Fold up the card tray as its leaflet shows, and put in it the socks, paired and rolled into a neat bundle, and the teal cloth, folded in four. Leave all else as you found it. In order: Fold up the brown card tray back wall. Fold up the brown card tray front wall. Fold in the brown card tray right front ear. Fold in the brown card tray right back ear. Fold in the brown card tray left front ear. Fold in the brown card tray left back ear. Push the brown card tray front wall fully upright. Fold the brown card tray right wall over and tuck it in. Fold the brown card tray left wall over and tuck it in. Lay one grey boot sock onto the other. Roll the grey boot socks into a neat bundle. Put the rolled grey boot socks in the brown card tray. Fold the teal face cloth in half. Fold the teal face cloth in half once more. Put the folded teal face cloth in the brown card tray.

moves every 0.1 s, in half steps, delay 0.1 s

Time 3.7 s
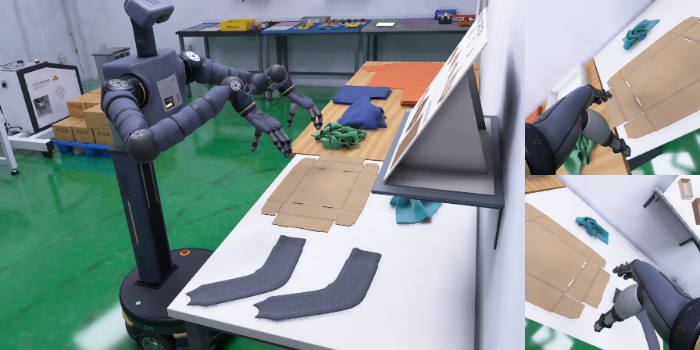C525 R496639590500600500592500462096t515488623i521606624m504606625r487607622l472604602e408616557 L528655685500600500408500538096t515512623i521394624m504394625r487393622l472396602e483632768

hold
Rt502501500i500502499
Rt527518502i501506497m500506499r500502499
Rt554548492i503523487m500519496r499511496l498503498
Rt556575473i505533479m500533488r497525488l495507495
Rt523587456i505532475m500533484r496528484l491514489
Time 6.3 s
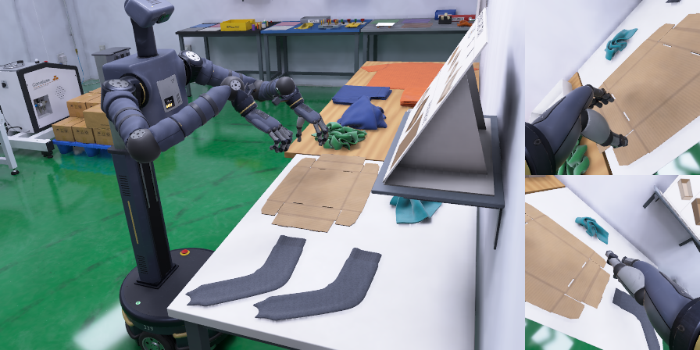C525 R496639590500600500592500462000t564595580i523580605m505584611r486578606l468569591e409616557 L533666666500600500418500557077t515497626i521407626m504403625r488403622l472403606e487638754

L513546454500518500500t500506499l501500500
L512546455498518499500m500499500l500501500
L510546455498518499500
L511548459500516500500
L510552461501512498500
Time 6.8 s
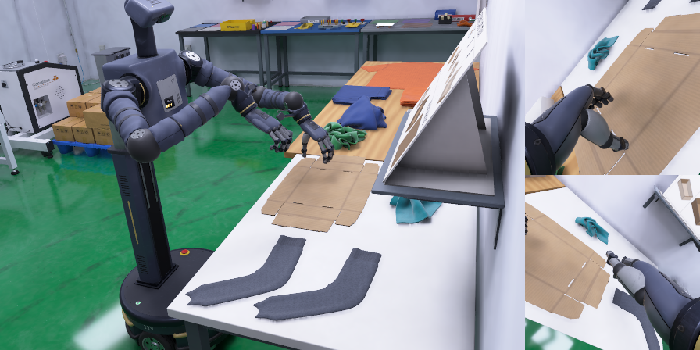C525 R496639590500600500592500462000t564595580i523580605m505584611r486578606l468569591e409616557 L536678655499600500427499568084t515503625i521404625m504403625r488403622l473406607e487641746

L508552467499510497500
L507542475498508499500
L506528485498506499500
L502514494
L499504497
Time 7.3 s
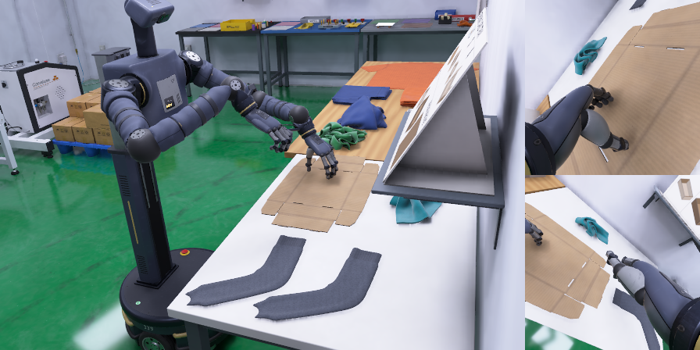C525 R496639590500600500592500462000t564595580i523580605m505584611r486578606l468569591e409616557 L538689648500600500433500574084t515503625i521404625m504403625r488403622l473406608e486644738

hold
hold
L499504502
L499508502e502496501
L500510500
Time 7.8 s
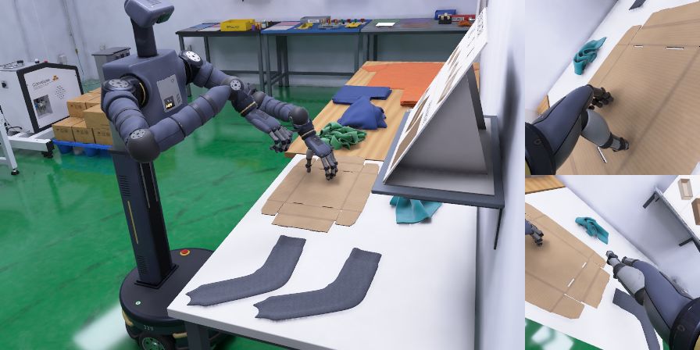C525 R496639590500600500592500462000t564595580i523580605m505584611r486578606l468569591e409616557 L537690648500600500433500574084t515503625i521404625m504403625r488403622l473406608e486644738

L500508500
L498510499
L500508500
hold
hold
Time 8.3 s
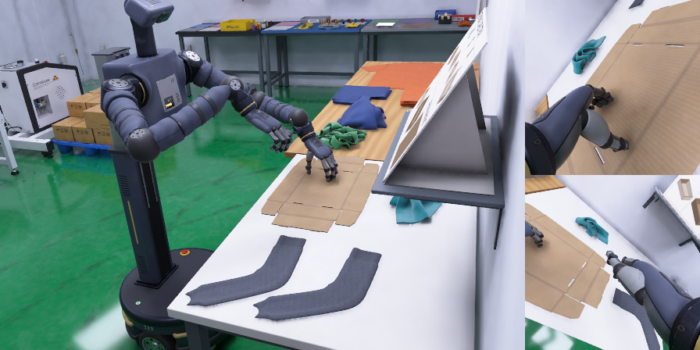C525 R495639590500600500592500462000t564595580i523580605m505584611r486578606l468569591e408616557 L538691648501600499433501574084t515503624i521404625m504404625r488403622l473406608e485644738

hold
L493508502
L483508505
L473508505
L466508507
L463508508
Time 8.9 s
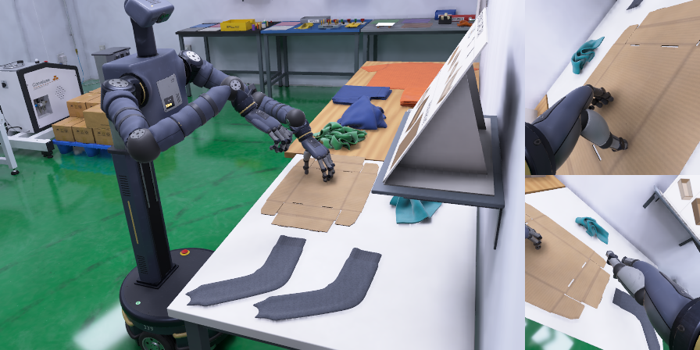C525 R496639590500600500592500462000t564595580i523580605m505584611r486578606l468569591e408616557 L534691648501600499433501574084t514502625i521404625m504402625r488403622l473406608e485645740

L462508510m500502501
L468508507
L477508504t502502500m500503501
L486508503
Lm501505500
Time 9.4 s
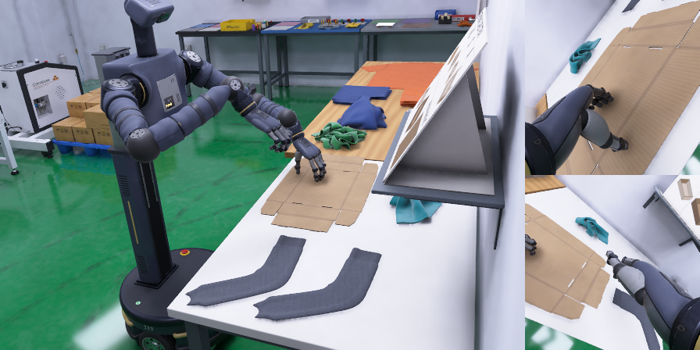C525 R496639590500600500592500462000t564595580i523580605m505584611r486578606l468569591e408616557 L527691650501600499433501574085t514503625i521404625m503401625r488403622l473406608e483647744

hold
Lm501505500
L499506502t501500499
L504502501501504503500
L508494501501510503500m501504501
L517490500502518501500t500499500
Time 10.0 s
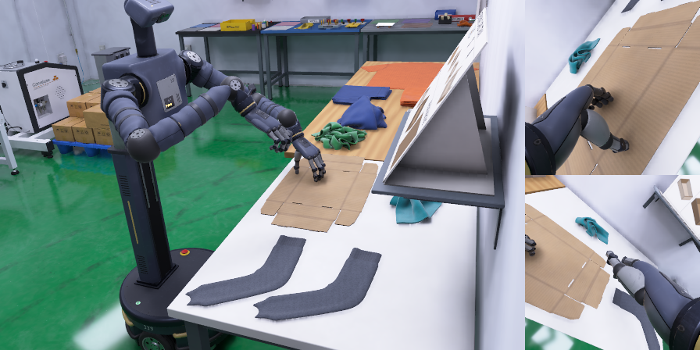C525 R496639590500600500592500462000t564595580i523580605m505584611r486578606l468569591e408616557 L527691650501600499433501575085t516503624i521404625m504404625r488403622l473406608e483647744

L524486498500522500500t499499501m500500501
L527490497500522500500m499498500
L529494496500522500500m499497499
L529498496500524500500
L529500498500522500500
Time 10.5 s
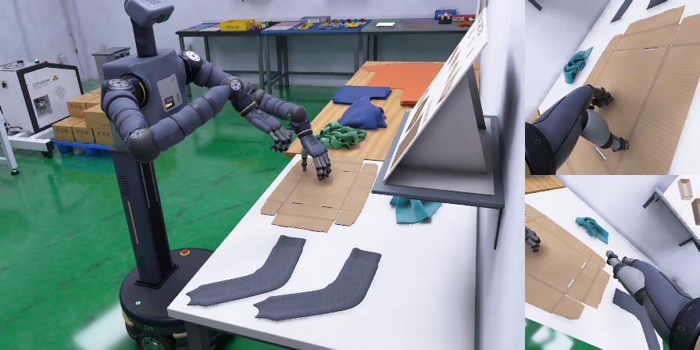C525 R496639590500600500592500462000t564595580i523580605m505584611r486578606l468569591e408616557 L534688649500600500451500587083t515503625i521404625m504404625r488403622l473406608e487642741

L524500498500518500500
L517500500500514500500
L508498501
hold
hold
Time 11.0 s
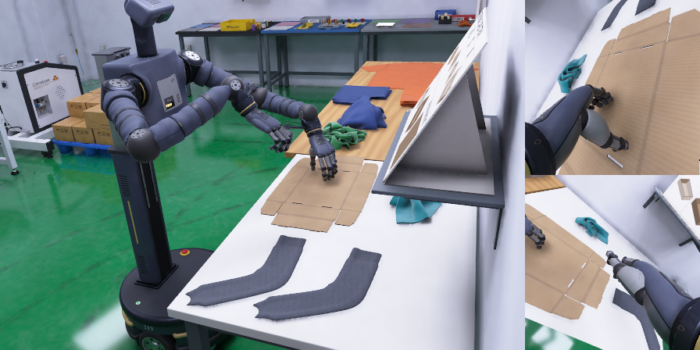C525 R496639590500600500592500462000t564595580i523580605m505584611r486578606l468569591e408616557 L538689649500600500462500593084t515502625i521404625m504404625r488403622l473406607e488640738

L500500500
hold
Lt500504499i500494498m500498499
Lt499515496i500483493m500489496r500494498l499494497
Lt499525490i500477489m500482493r500484494l499486493
Lt501526486i500474485m500473488r500472487l498478486
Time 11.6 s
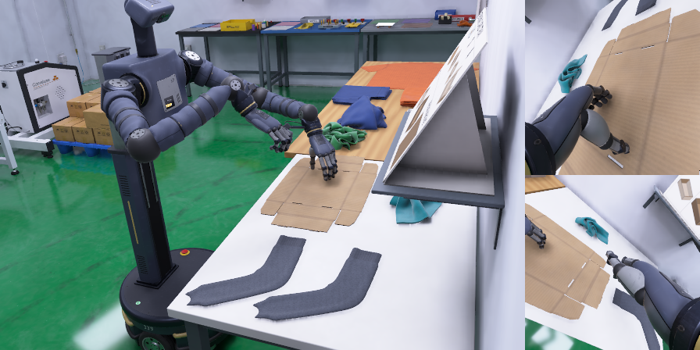C525 R496639590500600500592500462000t564595580i523580605m505584611r486578606l468569591e408616557 L538688649500600500462500592096t514517621i521388619m504393621r488396619l472402606e488640738

Lt499518487i500482488m500481490l497474479
Lt499509491m500487491
L500500500t500504495m500493495r500492494
Ll499496495
hold
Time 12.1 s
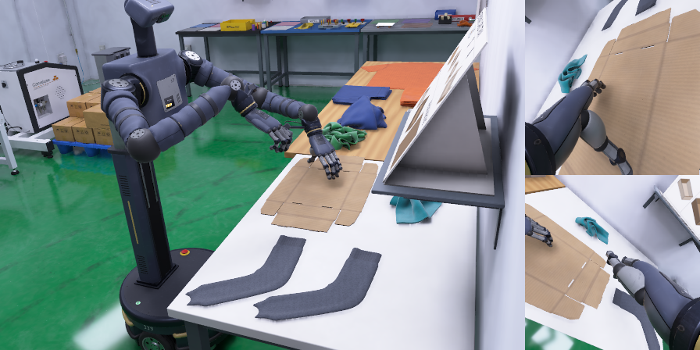C525 R496639590500600500592500462000t564595580i523580605m505584611r486578606l468569591e408616557 L538688649500600500462500592096t514536607i521370607m504371609r487372606l470377586e488640738

L501500498501500496500
L503502497503500492500
L505504493504500489500
L505508493505500487500
L502512494506500485500
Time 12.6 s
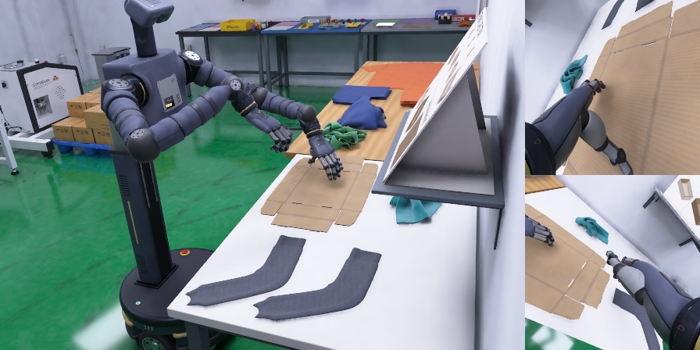C525 R496639590500600500592500462000t564595580i523580605m505584611r486578606l468569591e408616557 L539689648506600502462500592096t515536606i521370607m504370609r487369605l469376585e488640738

L501516496506500485500
L501520496506500485500
L499522497506500485500
L499522497
L500520500
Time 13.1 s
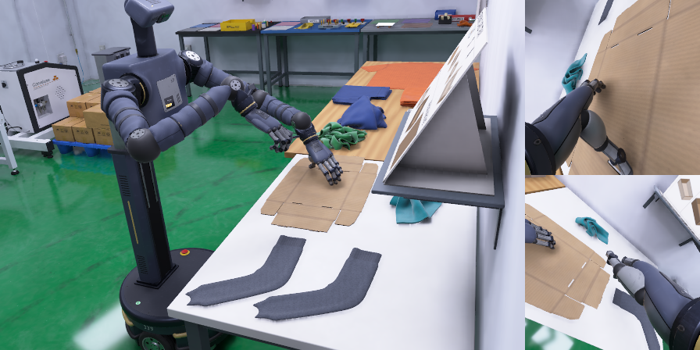C525 R496639590500600500592500462000t564595580i523580605m505584611r486578606l468569591e408616557 L540695647520598507462501592096t515536606i521370607m504370609r487369605l469376585e486643737

L499514502
L499506502
hold
hold
L495506502t501500501m501501500
L486506503i501501501e500500513
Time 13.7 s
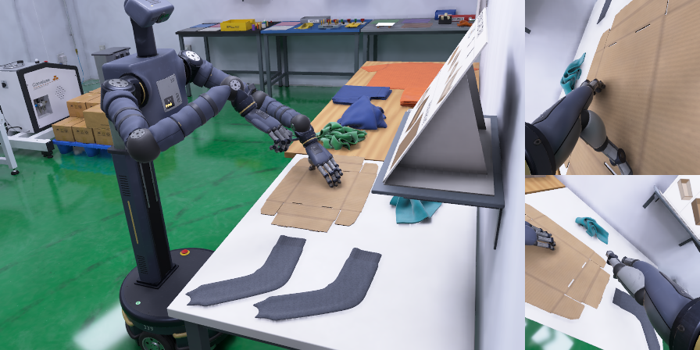C525 R496639590500600500592500462000t564595580i523580605m505584611r486578606l468569591e408616557 L540696647520598507462501592096t514537606i521370606m503369608r487369605l469376585e486643737

L476506506t502500500i501501501
L469506508t503500500
L468506507t503500500
L468506507t503500500
L472506507
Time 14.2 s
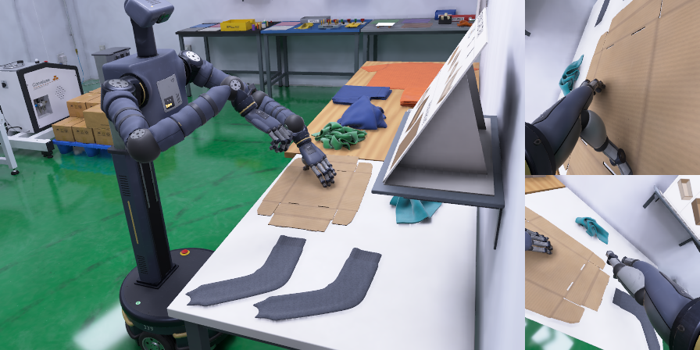C525 R496639590500600500592500462000t564595580i523580605m505584611r486578606l468569591e409616557 L534696648520598507462501592096t514537606i521370607m504370608r487369605l469376585e485644740

L479506505t503499500
Lt503499501
L495506502i502501501
hold
Lt502499501m499500500
Lt500499500i501494493m500491496r497504506l492499498
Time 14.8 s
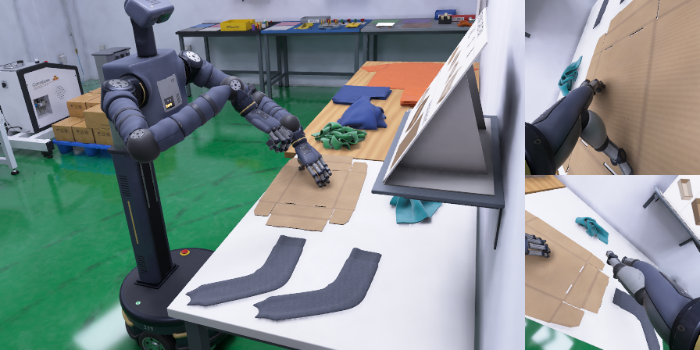C525 R496639590500600500592500462000t564595580i523580605m505584611r486578606l468569591e409616557 L530696649520598507462501592096t516537606i521370607m504370608r487369605l469376585e484645742

Lt501500500i504488490m500494499
Lt501500500i505489491m501499502r498502504
Lt501500500i502498499m500500503r499497499l497498496
Li500502503m500498502r499495498
Li499503504m500500503r499495498
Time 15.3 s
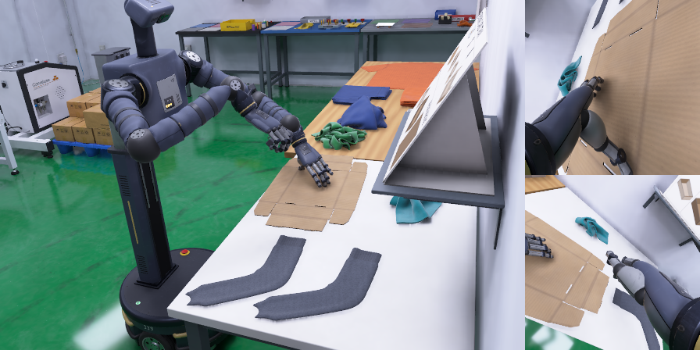C525 R496639590500600500592500462000t564595580i523580605m505584611r486578606l468569591e409616557 L530696649520598507462501592096t515537605i525360598m504364608r484370609l462377585e484645742

Lm501500503r500496498
L499504502500500500500m501499502r500495497
Lm501496500r500495497
Lm501493495
Li499500500m501489491
hold
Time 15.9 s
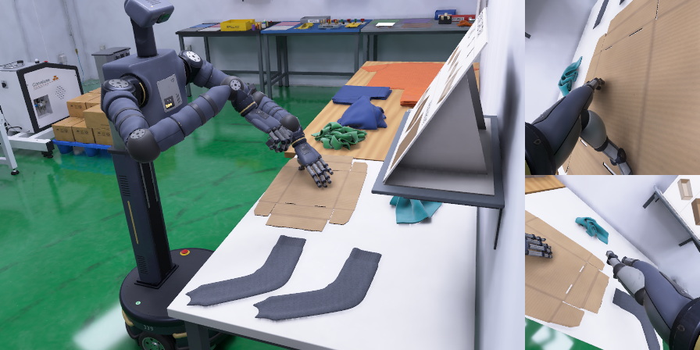C525 R496639590500600500592500462000t564595580i523580605m505584611r486578606l468569591e409616557 L530696649520598507462501592096t515537605i524362602m505358609r484361604l462376585e484645743

Lm499500500
hold
L499504502502500501500
L499506502504500501500
L500506500504500501500
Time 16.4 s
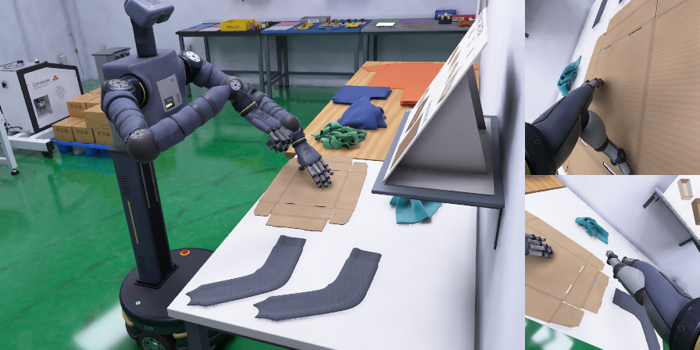C525 R496639590500600500592500462000t564595580i523580605m505584611r486578606l468569591e409616557 L530696649520598508462500592096t515537605i524362601m504354605r484361604l461376585e485645742

L499508502504500501500
Li501502501
Li502503502m501502501
Li502504503m502503502
Li502504504m502503503
Li502504505
L492508504
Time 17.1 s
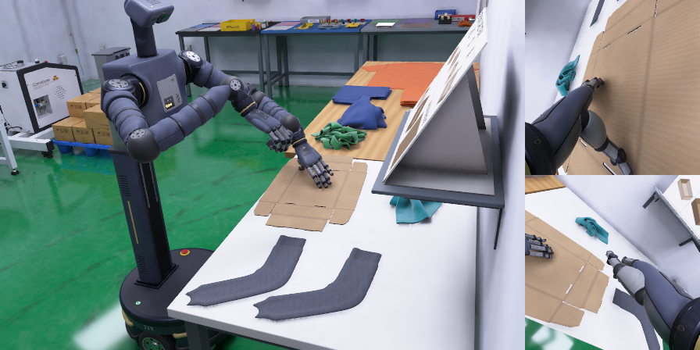C525 R496639590500600500592500462000t564595580i523580605m505584611r486578606l468569591e409616557 L530696649519598510462498592096t515537605i524362601m505354605r484361604l461376585e485645741

L486508503504502501500
L479508505504504501500
L472508507504504501500
L469508508504504501500i500500499m499499499
L469508508503506503500i500498496
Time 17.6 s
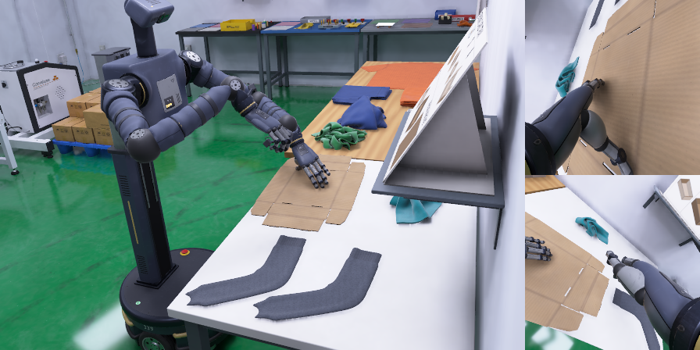C525 R496639590500600500592500462000t564595580i523580605m505584611r486578606l468569591e409616557 L527696649520598509463499593096t515537605i524362603m505355606r484361604l461376584e484646743

L469508508503506503500i501498496m499498498
L470506506i502499498m501499499
L476506506502504501500i502501502m503501501
L483504505i501503504m505504503
L490504503502502501500i499503504m502503503
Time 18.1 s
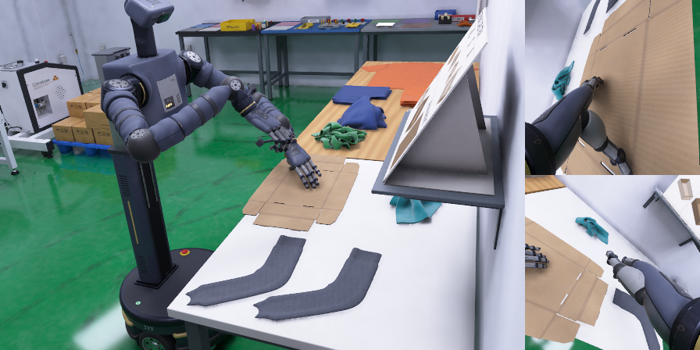C525 R496639590500600500592500462000t564595580i523580605m505584611r486578606l468569591e409616557 L520697651519598509467498594096t514537605i524360598m503352603r484361604l461376584e483647746

Li499505506m502504504
Li499505506m501505505
Li500507507m502506506
R502502501 L497508503i501507507m502506506
R512508502502498501500 L494508504i503506505
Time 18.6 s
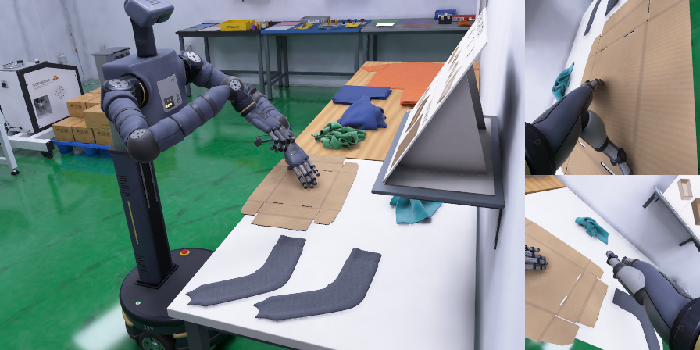C525 R496639590500600500592500462000t564595580i523580605m505584611r486578606l468569591e409616557 L519696651520598509467498594096t515537605i523362602m504355606r484361604l461376584e482647747

R524516505503496499500 L492510505
R538526507505494498500 L486510508
R547534506505494498500 L480510508506502502500i502497495m500497495
R550540508507492498500 L478510507506504502500i502496494m500496493
R550540508508492496500 L478510507i502496494m500496493
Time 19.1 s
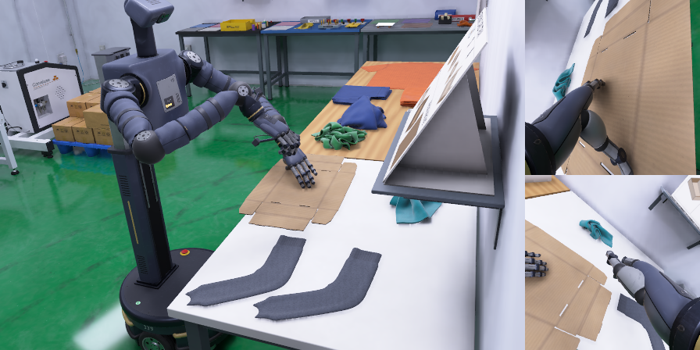C525 R503644591501600503594500465000t564595580i523580605m505584611r486578606l468569591e412618559 L516696651520598508467499594096t515537605i523363603m504355607r484361604l461376584e482648748

R548542509506492496500 L479506505m501497496
R545542510506492496500 L479504505502502501500i501500502m501500502
R543542511508492496500 L479502505i500504506m500502504
R543544511508492496500 L481504506499502502500
R541544509505494498500 L479504505i499507507m500506507
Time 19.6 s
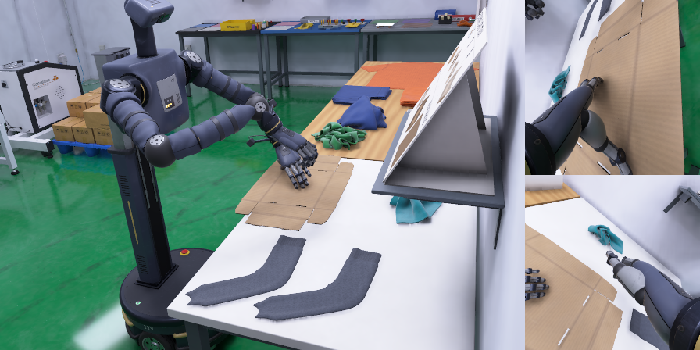C525 R517657594503599511596500474000t564595580i523580605m505584611r486578606l468569591e419625566 L511697653520598509469497595096t515537605i524359599m504352602r484361604l461375584e481648750

R541546511505494498500e521514523 L479506505502504501500i500509507m501508508l500499499
R538548512505494498500e521512523 L478506507i501510508m502509509
R536548511505494498500 L478508507i503509507m504508507
R536550511505494498500 L478510507504502501500i504506505m505506504
R536552511505494498500 L478510509i505502502m506503500l500501501
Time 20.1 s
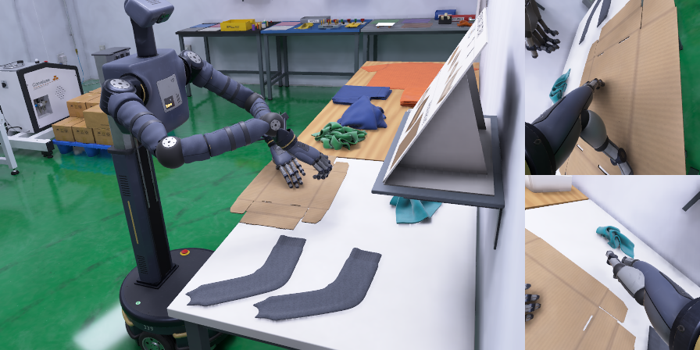C525 R526668597503599515598500479000t564595580i523580605m505584611r486578606l468569591e424628571 L506696653521598507471499596096t515537605i522365604m503357609r484361604l461375583e479649752

R536552511505494498500 L478512509i505498499m507500497
R532552512505494498500 L478510507506504502500i504495496m506496494l500501501e503496503
R524542509 L481510506i503494495m502494494l500501501
R517530506503498499500 L486508503i501495496m497494496
R509516503 Li499499498m492499501
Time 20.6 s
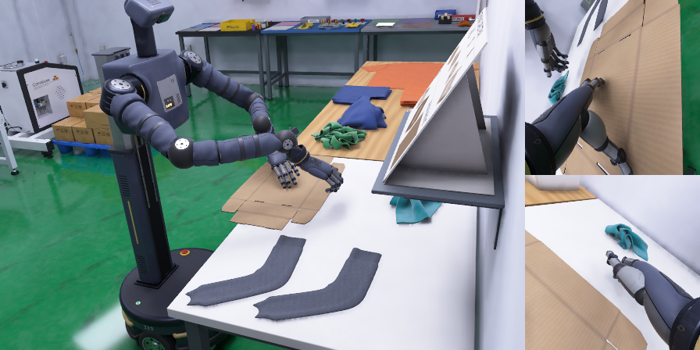C525 R536682601503598520599500484000t564595580i523580605m505584611r486578606l468569591e431633581 L501696655521598508472498596096t514537605i526359599m509352602r484361604l461376585e479649754

Li496502501m495501503
R500500500 Li497501500m498503504
hold
Lm501504504
R500504500 L499504502500500500500i499500500m503507505
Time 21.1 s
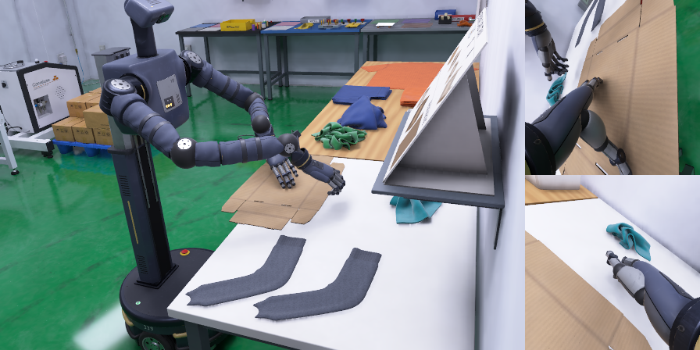C525 R536683601503598521599500485000t564595580i523580605m505584611r486578606l468569591e431633582 L500697655520598508473497596096t514537605i523358598m503351603r484361604l461377585e479649754

R499508502 L499504502499500497500m503509506
R497514503 L497504501500500496500m504509507
R496516505 L497504503498500493500m503509507
R497518503 L497506503498500493500m502507506
R497516503 L499506504498498493500
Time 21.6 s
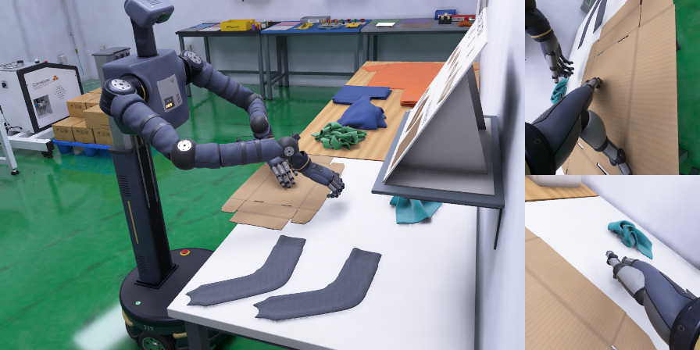C525 R536686602503598521599500485000t564595580i523580605m505584611r486578606l468569591e431635582 L501696654525597506473501596096t514537605i522358598m506358608r484361604l461377585e478650755

R496518505 L499506502496498492500
R496518505 L499506502496500492500
R496518505 L499506504496500492500
R497516503 L499506504496500492500
R499514504 L499508502496500492500
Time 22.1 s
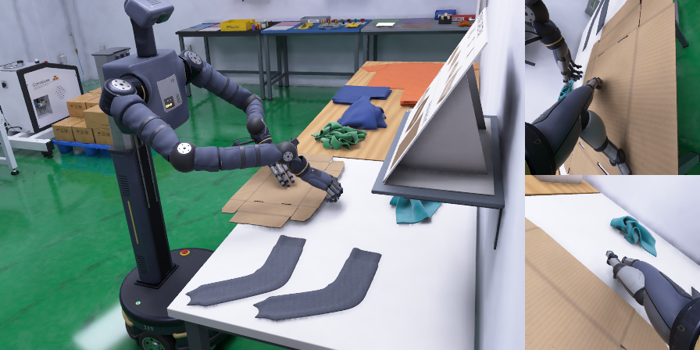C525 R534691603503598521599500485000t564595580i523580605m505584611r486578606l468569591e430637583 L501696654532595504473505596096t513537605i522358598m506359609r484361604l461377585e476651756

R499510502
R499506502 Lm497493495
Lm495489490
Lm494487487
Lm496491490
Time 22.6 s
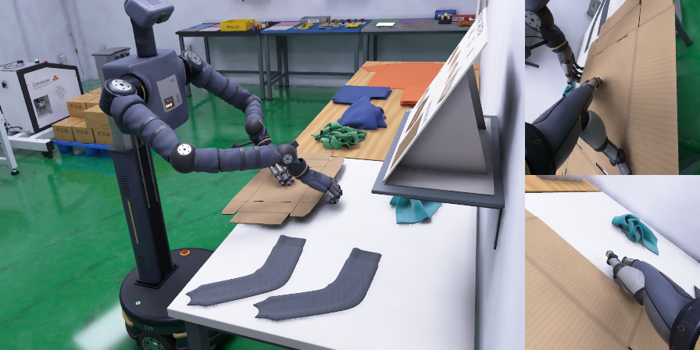C525 R534693603503598521599500485000t564595580i523580605m505584611r486578606l468569591e430638583 L501696654534594503474507596096t514537605i522358598m502351602r484361604l461377585e476652757

Lm501500500
R497500503 L499502502499498497500i499501501m503507507
R493502508 L499502502498498495500
R490504509 L499502502496500492500
R490504509 L501502503496500492500m502505505
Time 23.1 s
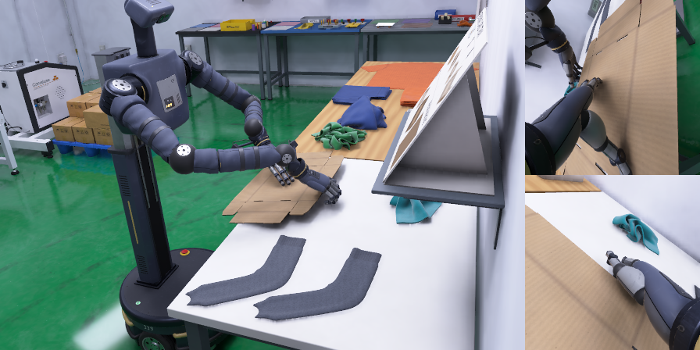C525 R533693604503598521599500485000t564595580i523580605m505584611r486578606l468569591e429639583 L501696655537593502474509596096t514537605i521359598m503351602r484361604l461377585e475653757

R494502504 Lm503507507
R497500501 L500504500m504509508
Lm504509507
Lm503507505
Lm501503502
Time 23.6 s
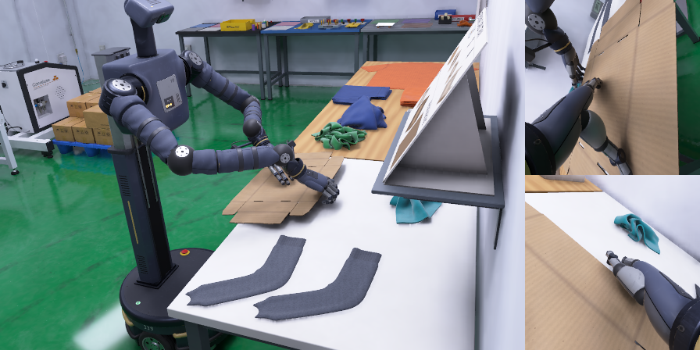C525 R532693605503598521599500485000t564595580i523580605m505584611r486578606l468569591e428639582 L501696654539592501474510596096t514537605i521359598m506358608r484361604l461377585e474653757

R493502502
R485500505
R483500506
R484500509e488500487
R482502508e488498487
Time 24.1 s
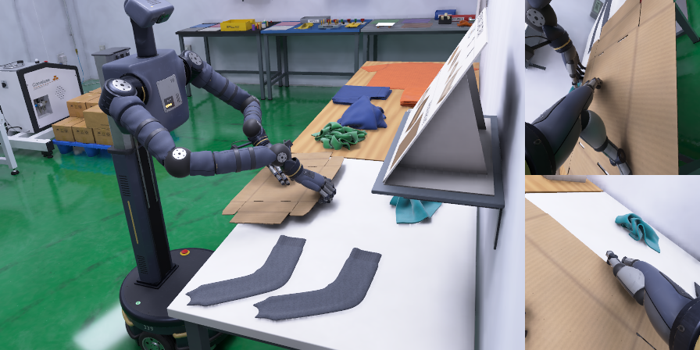C525 R529693606504598521599500485000t564595580i523580605m505584611r486578606l468569591e426640581 L501696654539592501474510596096t514537605i521359598m506358608r484361604l461377585e474653757

R485500507
R490502503
hold
hold
hold
R499500502 L502508501500500504500
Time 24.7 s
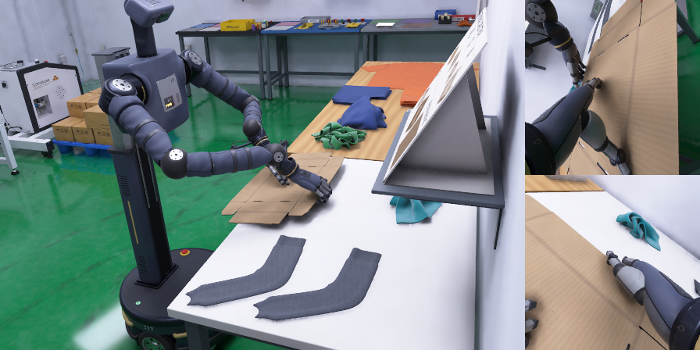C525 R526693607503598521599500484000t564595580i523581605m505584611r486578606l468569591e424640578 L501696654539592501474510596096t514537605i521359598m506357608r484361604l461377585e474653758

L502508501502500507500
R499498502i500498499 L502508501505498510500m497496497
R497498501 L502508501508498514500m496493494
R497496501i500497499 L504508501510500514500m494493493
L502506501510500514500m496496497
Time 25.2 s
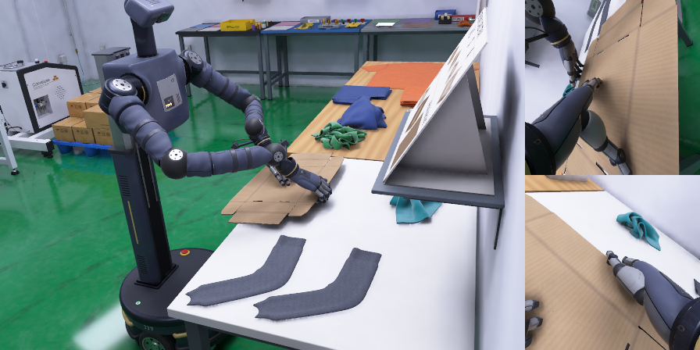C525 R526693607503598521599500484000t564595580i523581605m505584611r486578606l468569591e423640578 L500696655533594503473506596096t514537605i521359598m504352604r484361604l461377585e476652756

R497496501i501497500 L502506501511498517500m499502503
R497496501 L502506501511498517500m504508508r500500499
R499496502 L504508501510498512500m505511510r500499498
R499496502 L501510503511498510500r499499498
L500512504r499500500
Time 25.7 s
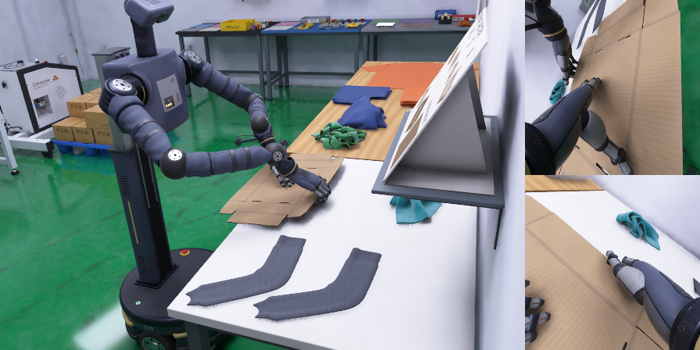C525 R525693607503598521599501484000t564595580i523581605m505584611r486578606l468568591e423640578 L500696654522597508474499596096t515537605i521358597m502349601r484361603l461377585e479649754

Ri500497500 Lr500501501
L500514504m502509508r501501502
Rl501500501
Ri501497499 Li500501501r500501501
R500492504 Li499501501m501508508
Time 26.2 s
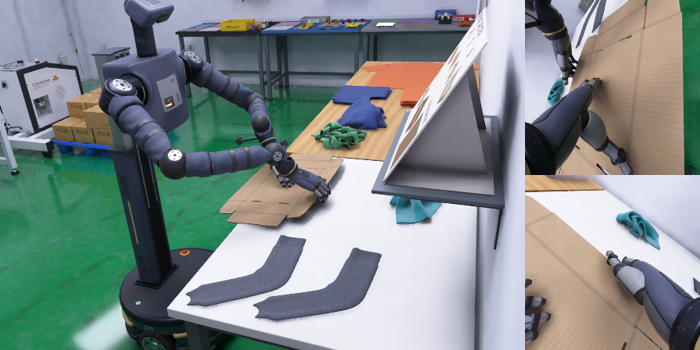C525 R525693607503598521599501484000t564595580i523581605m505584611r486578606l468569591e423640578 L500696654521598508474498596096t515537605i521359598m503350601r484361604l461377585e479649754

R498488506i501496499 Lr500502501
R493482506l500500499 Li499501501
R491480507
R490482509l499500499
R490482511 Lm500507507r501501502
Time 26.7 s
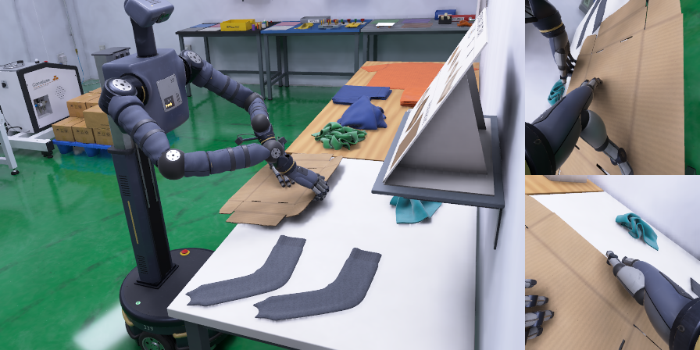C525 R523690607503598521599501484000t564595580i523581605m505584611r486578606l469569591e422639576 L500695654521597507474498597096t515537605i521359598m503350602r483362604l461377585e479649754

R490486511 Li499502501
R492488510 Lm499507507
Lr500501501
Lr499501500
Li500501500m498507507r498500499
